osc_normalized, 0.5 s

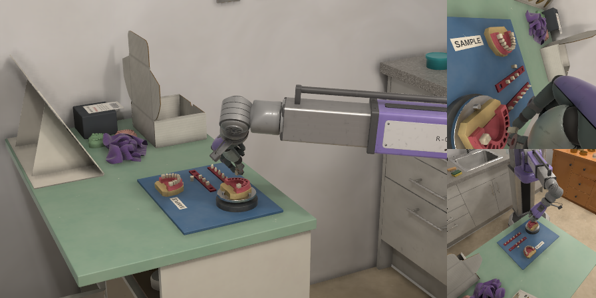R 647 -307 102, -43 -22 -87, 49 -87 -2, 0, tips 15 40 123, 19 59 121, 6 37 88, -8 31 78, -18 32 70. Base. Camera 889 1336 812, -12 -92 -37, -99 14 -2

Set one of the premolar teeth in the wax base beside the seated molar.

[-0.050, 0.108, -0.055, 0.011, -0.007, -0.246, 1.00, 0.000, 0.000, 0.000, 0.000, 0.000, 0.000, 0.000, 0.000, 0.000, 0.000, 0.000, 0.000, 0.000, 0.000, 0.000, 0.000, 0.000, 0.000]
